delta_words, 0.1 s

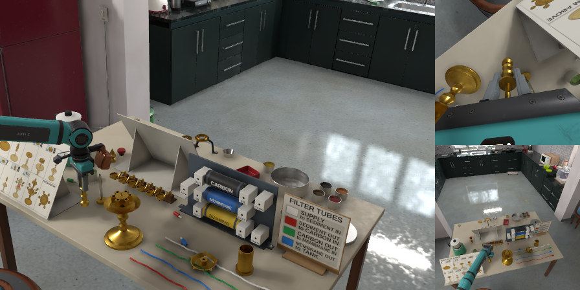R -463 1029 1585, -1 100 1, -62 -2 79, 29. Base. Camera 1173, 2 46 89, 100 -5 0

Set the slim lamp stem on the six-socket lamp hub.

R right 14 up 27 near 11 tipaway 1 ccw 13 close 29 B500500500
